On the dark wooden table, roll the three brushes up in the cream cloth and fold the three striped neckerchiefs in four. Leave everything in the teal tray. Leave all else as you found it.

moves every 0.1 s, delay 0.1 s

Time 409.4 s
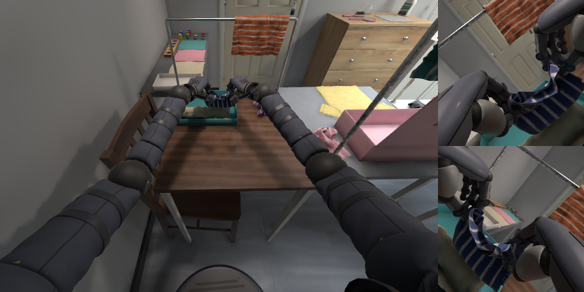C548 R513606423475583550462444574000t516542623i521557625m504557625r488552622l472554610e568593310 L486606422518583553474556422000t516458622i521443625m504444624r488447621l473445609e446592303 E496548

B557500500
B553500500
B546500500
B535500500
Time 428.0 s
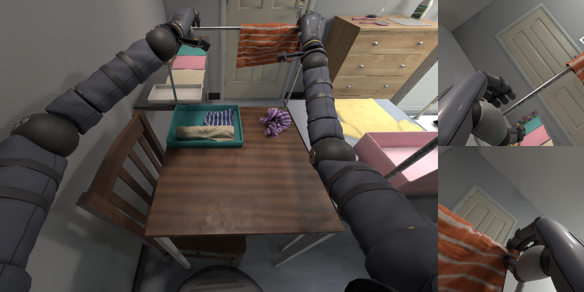C548 R576547441508526596502404526000t516543622i521557625m504559624r487559621l472558609e569584314 L480545416517559579488581442045t514483624i521423625m504423626r487422622l473420609e416560308 E496548

R499498493t501505498i499495498m500499500l500499500
R499499495
hold
hold
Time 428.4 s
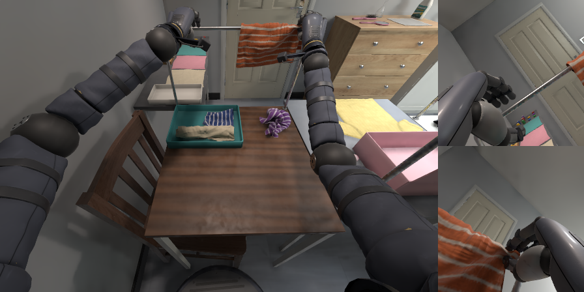C548 R576546438508526596502404526000t515543622i521557624m504558624r487559621l472557609e570587312 L480545416517559579488581442045t514483624i521423625m504423626r487422622l473420609e416560308 E496548

hold
hold
hold
hold
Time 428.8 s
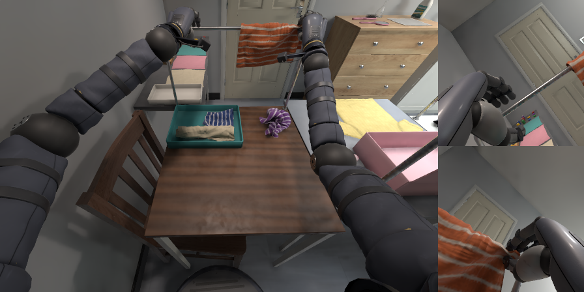C548 R576546438508526596502404526000t515543622i520557624m504558624r487559621l472556609e570587312 L480545416517559579488581442045t514483624i521423625m504423626r487422622l473420609e416560308 E496548

hold
hold
hold
hold
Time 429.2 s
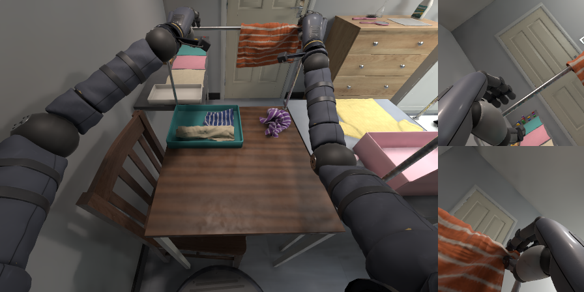C548 R576546438508526596502404526000t515543622i520557624m504558624r487559621l472556609e570587312 L480545416517559579488581442045t514483624i521423625m504423626r487422622l473420609e416560308 E496548

hold
hold
hold
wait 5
R497500501 B500500498
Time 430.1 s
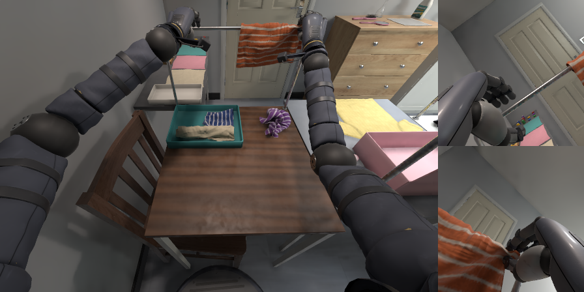C548 R576546438508526596502404526000t515543622i520557624m504558624r487559621l472556609e570587312 L480545416517559579488581442045t514483624i521423625m504423626r487422622l473420609e416560308 E496548

R495500502 L503500500 B500500495
R494499502500499500500 L507500500500501500500 B500500492
R493499502 L510500501 B500500488
R490500503500498500500 L511499501500501500500 B500500485
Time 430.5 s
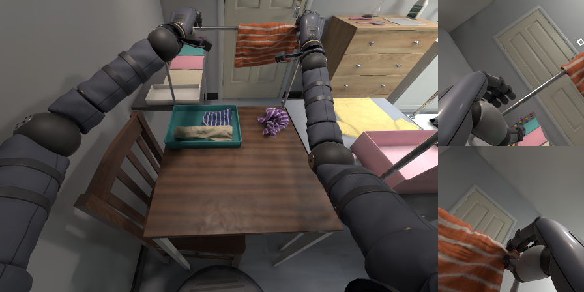C548 R574546439507526596502404526000t515543622i520557624m504558624r487559621l472556609e569586313 L482545417518559579487581442045t514483624i521423625m504423626r487422622l473420609e417560308 E496548

R485501505 L511499501500502500500 B500500482
R480500506500497500500 L510500500 B500500480
R475500507500496500500 L507500500 B500500479
R473499507500496500500 L505500500500501500500 B500500478
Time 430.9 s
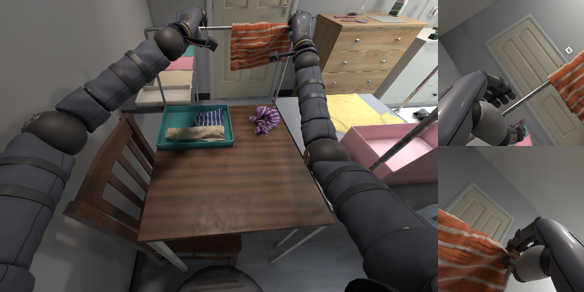C548 R567546441504526596501404526000t515543622i520557624m504558624r487559621l472556609e565584314 L486545417519559578486581443045t514483624i521423625m504423626r487422622l473420609e419560308 E496548

R469500508500496500500 L504499500 B500500478
R468499508500496500500 B500500478
R468499508500496500500 B500500479
R468500507500496500500 L498500500 B500500481
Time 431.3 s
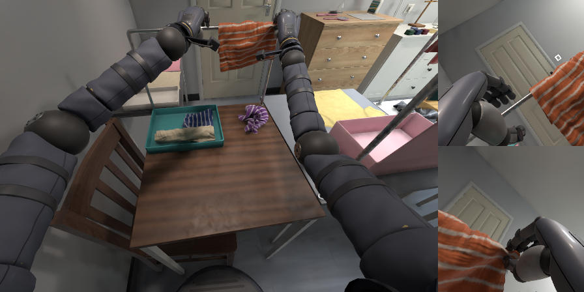C548 R553546445498526596500404526000t515543622i520557624m504558624r487559621l472556609e558580317 L487545417520559578485581443045t514483624i521423625m504423626r487422622l473420609e420560309 E496548

R468500506500496500500 L496500499500499500500 B500500483
R471499505500497500500 L494500499 B500500486
R474500504500497500500 L492500499500499500500 B500500489
R477500503500497500500 L491500499500499500500 B500500492
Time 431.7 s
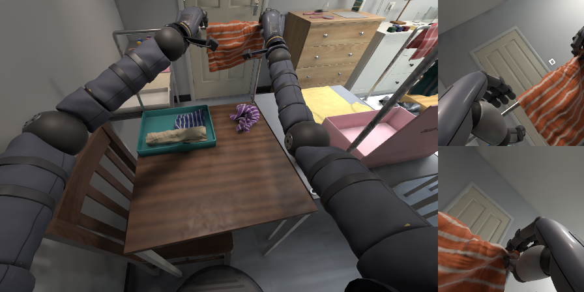C548 R540546448493526596498403526000t515543622i520557624m504558624r487559621l472556609e551574318 L486545417519559578486581443045t514483624i521423625m504423626r487422622l473420609e420560309 E496548

R482500502500498500500 L490500499500499500500 B500500495
R486499502500498500500 L490499499500499500500
R489500502 L490499499500498500500
R492499501500499500500 L492500499
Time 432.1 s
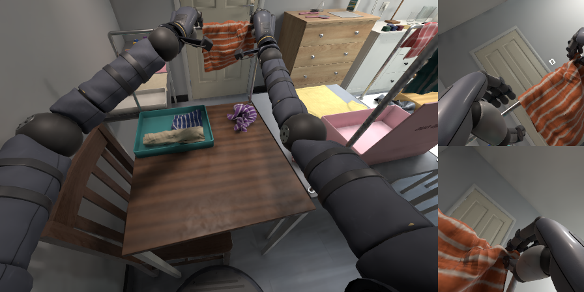C548 R532546449490526596497403526000t515543622i520557624m504558624r487559621l472556609e547569319 L481545417518559579487581442045t514483624i521423625m504423626r487422622l473420609e418561308 E496548

R495500500 L496501499
hold
hold
hold
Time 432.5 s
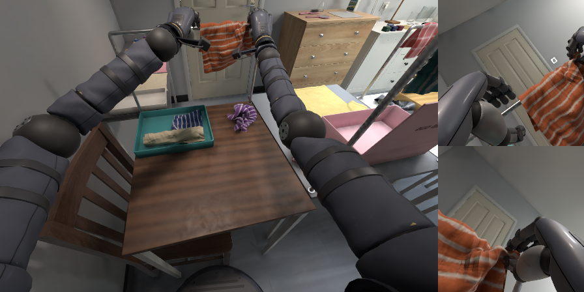C548 R530546449489526596497403526000t515543622i520557624m504558624r487559621l472556609e546567319 L480545416517559579488581442045t514483624i521423625m504423626r487422622l473420609e416561308 E496548

hold
hold
hold
hold
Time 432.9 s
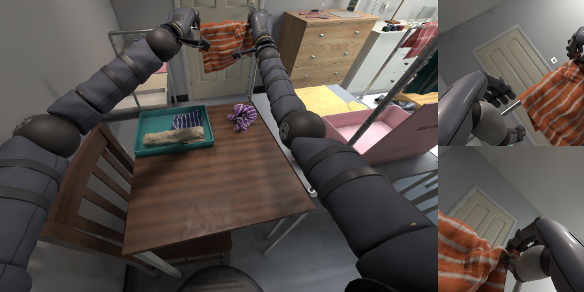C548 R531546449489526596497404526000t515543622i520557624m504558624r487559621l472556609e546567319 L480545416517559579488581442045t514483624i521423625m504423626r487422622l473420609e416561308 E496548

hold
hold
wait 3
R502498497497500500500 L491500500502497500500
R502497493494500499500 L483499501504494500500
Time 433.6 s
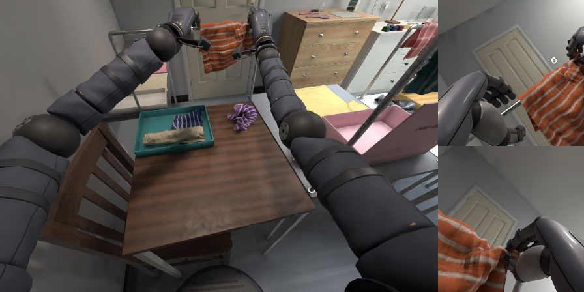C548 R531546449489526596497404526000t515543622i520557624m504558624r487559621l472556609e546567319 L480545416517559579488581442045t514483624i521423625m504423626r487422622l473420609e416561308 E496548

R501497491493501499500 L480500501505493499500
R499497491493501499500 L480499501505493499500
R500497492493501500500 L480500502505493500500
R500498492492500500500 L480499502505494500500t500499500r500501500l500501500
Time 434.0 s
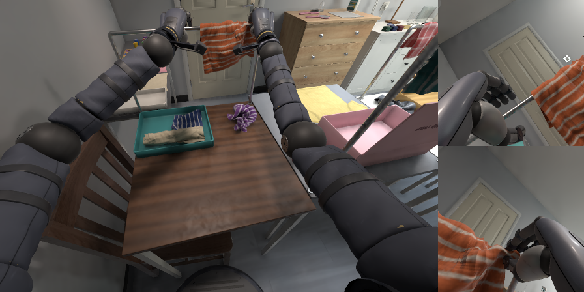C548 R531545446491535593496407535000t515543622i520557624m504558624r487559621l472556609e550574318 L472545417510554584493584447045t515483624i521423625m504423626r487422622l473420609e414566306 E496548

R501498492492500499500 L481500501505494499500
R500498493493500499500 L482500501504493499500
R499499495e509500500 L489500501503496500500
hold
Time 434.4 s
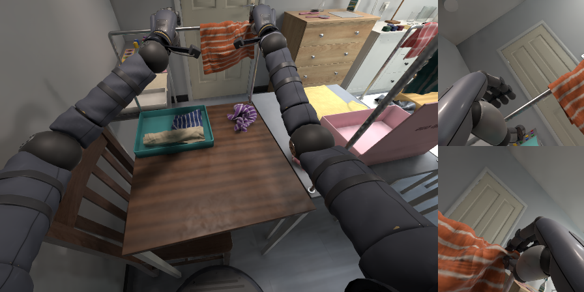C548 R531545442491546588496411546000t515543622i520557624m504558624r487559621l472556609e555576317 L463544418502548588499588452045t515483624i521423625m504423626r487423622l473421609e413570305 E496548

hold
hold
hold
hold
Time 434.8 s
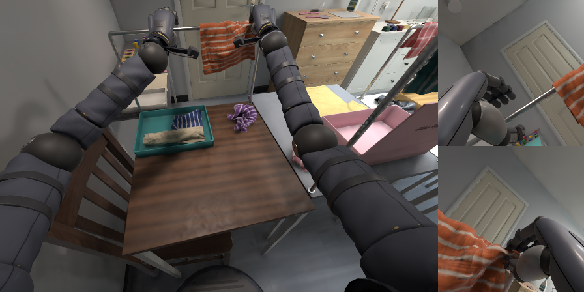C548 R531545442491547588496411546000t515543622i520557624m504558624r487559621l472556609e556576317 L462544418501547588499588453045t515483624i521423625m504423626r487423622l473421609e413571305 E496548

hold
R501499500 L501499500
hold
hold
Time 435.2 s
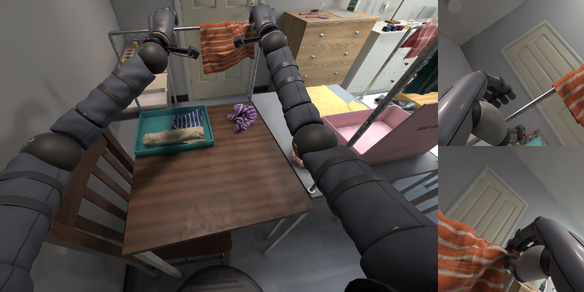C548 R531545442491546588496411546000t515543622i520557624m504558624r487559621l472556609e556576317 L462544418501547588499588453045t515483624i521423625m504423626r487423622l473421609e413571305 E496548

hold
hold
R498500500 B500500499
R496500500 L502500500 B500500496
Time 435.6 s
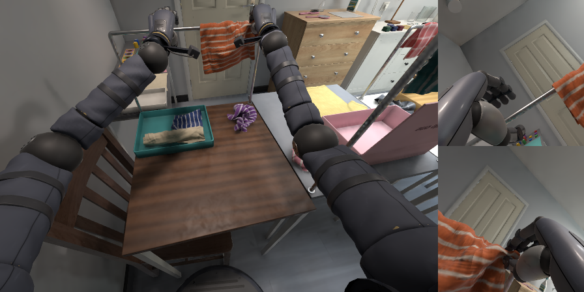C548 R531545442491546588496411546000t515543622i520557624m504558624r487559621l472556609e556575317 L462544418501547588499588453045t515483624i521423625m504423626r487423622l473421609e413571305 E496548

R493500500499499500500 L506500500e503497502 B500500492
R492499501 L510500501500501500500e505496503 B500500487
R490499501500498500500 L513499502500502500500 B500500484
R485500501 L513500502500502500500 B500500481
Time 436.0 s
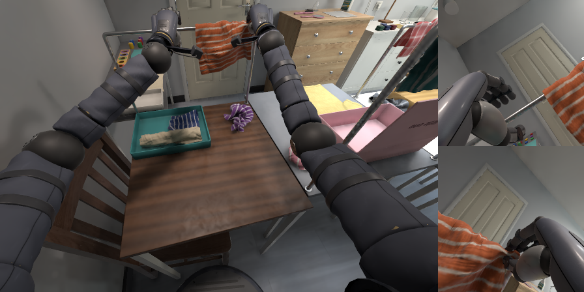C548 R528545442490547588495412547000t515543622i520557624m504558624r487559621l472556609e554575318 L465544419502547588499588453045t515483624i521423625m504423626r487423622l473421609e414570305 E496548

R480501502500497500500 L510500501 B500500480
R475500502500496500500 L507500501500501500500 B500500479
R473499502500497500500 B500500480
R471499502500497500500 B500500481
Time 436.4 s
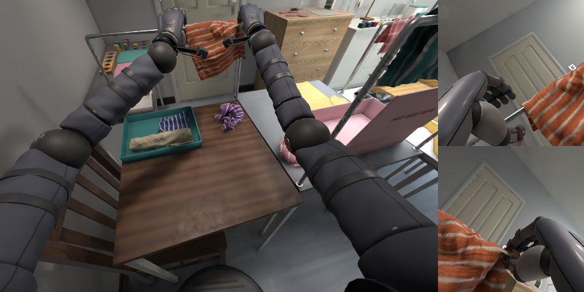C548 R519545443487547587493412547000t515543622i520557624m504558624r487559621l472556609e550572319 L469545419504547588498588453045t515483624i521423625m504423626r487423622l473421609e417570306 E496548

R472500502500496500500 L497499499 B500500484
R474499501500496500500 L494499499500499500500 B500500487
R477500500500497500500 L491500498 B500500491
R481500500500498500500 L489500498500499500500
